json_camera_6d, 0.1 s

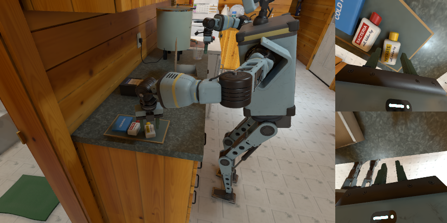R 301 -476 1453, 0 83 56, 10 -56 83, 24. L -80 70 825, -3 75 66, 98 -12 17, 55. Base. Camera 564, 1 -83 -56
{"right": {"position": [0.301, -0.476, 1.453], "rotation": [-0.995, -0.055, 0.079, 0.096, -0.555, 0.826], "gripper": 0.024}, "left": {"position": [-0.080, 0.070, 0.825], "rotation": [-0.202, -0.654, 0.729, 0.979, -0.116, 0.167], "gripper": 0.055}, "base": [0.000, 0.000, 0.000]}

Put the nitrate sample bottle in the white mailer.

{"right": {"position": [0.302, -0.477, 1.453], "rotation": [-0.995, -0.056, 0.078, 0.096, -0.554, 0.827], "gripper": 0.024}, "left": {"position": [-0.080, 0.082, 0.832], "rotation": [-0.200, -0.655, 0.728, 0.979, -0.113, 0.168], "gripper": 0.055}, "base": [0.000, 0.000, 0.000]}
